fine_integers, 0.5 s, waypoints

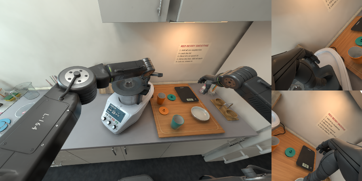R 499 -461 347, 16 -4 -99, 95 -26 17, 73, tips 12 -4 104, 18 82 106, 3 82 106, -11 83 102, -23 81 89. L 623 -148 315, 3 -1 -100, -97 23 -3, 41, tips 12 -11 105, 20 -65 105, 5 -65 105, -8 -34 56, -18 -33 50. Base. Head -7 43. Camera 136 -13 708, 72 -9 -68, -12 -99 0
49924,-46120,34708,23835,18236,1565,7345,1240,-379,10428,1766,8247,10560,290,8205,10558,-1074,8330,10230,-2288,8128,8920,62275,-14773,31458,-19455,24464,-365,4060,1241,-1142,10469,1983,-6470,10535,540,-6453,10526,-811,-3411,5573,-1817,-3279,5021,0,0,0,-1206,7512

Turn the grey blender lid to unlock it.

49932,-46092,34714,23857,18069,1644,7286,1246,-371,10431,1760,8275,10555,294,8219,10558,-1070,8344,10229,-2311,8316,8889,63956,-15053,32000,-20958,23126,-401,3312,1329,-1812,10448,1980,-6465,10538,537,-6458,10523,-816,-3389,5486,-1726,-3307,5057,12,-4,6,-1186,7510
